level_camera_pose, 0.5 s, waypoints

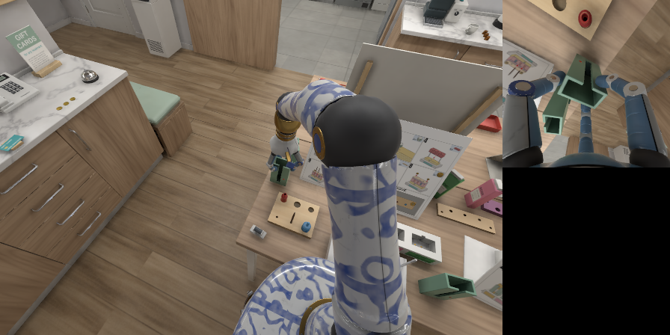R 103 626 463, 1 100 1, -92 1 40, 47, tips 0 -42 146, 23 12 146, -23 13 146. Base. Camera 731, 0 81 58, 100 0 0
R526657366501600501408501540047t500500500i500500500m500500500 B500500500

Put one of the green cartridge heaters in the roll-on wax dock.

R528646364501600501408501540032t500517496i476488487m524487487
